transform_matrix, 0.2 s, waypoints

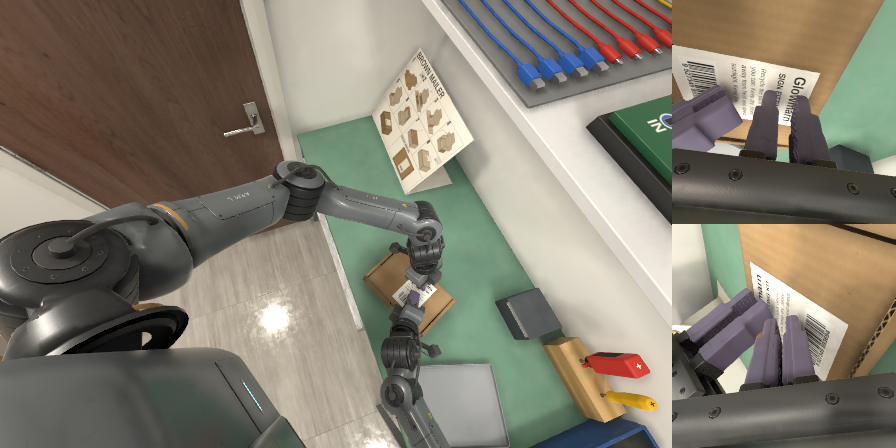R 445 -22 92, 75 26 -61, -57 -20 -80, 7. L 499 -15 91, 4 -33 -94, 100 0 4, 16. Base. Camera 200 43 909, 26 29 -92, 75 -67 0
right matrix: 0.329 -0.571 0.752 0.445 -0.944 -0.202 0.259 -0.022 0.004 -0.796 -0.606 0.092; gripper: 0.007
left matrix: 0.009 0.999 0.037 0.499 0.942 0.004 -0.334 -0.015 -0.334 0.038 -0.942 0.091; gripper: 0.016
base: 0.000 0.000 0.000

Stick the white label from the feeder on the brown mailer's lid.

right matrix: 0.333 -0.581 0.742 0.414 -0.943 -0.208 0.260 -0.022 0.003 -0.787 -0.617 0.084; gripper: 0.009
left matrix: 0.008 0.999 0.037 0.494 0.942 0.005 -0.336 -0.016 -0.336 0.038 -0.941 0.080
